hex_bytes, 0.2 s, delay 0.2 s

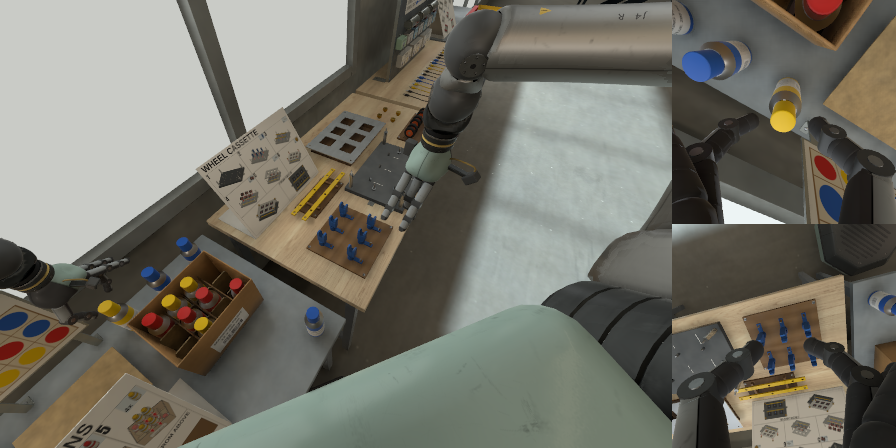R 187 428 405, 0 100 0, -65 0 -76, 37, tips 0 -28 145, 23 102 129, 0 26 147, -23 100 132. L -580 606 229, 2 100 7, -6 8 -100, 46, tips 0 33 145, 23 -103 129, 0 -31 147, -23 -103 129. Base. Camera 802, 0 79 61, 100 0 0

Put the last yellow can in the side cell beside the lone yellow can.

800800800800800800B558008008008008008008008008008008008007F07FD7FD800800800A23800800800800800800800800800800800800800800800
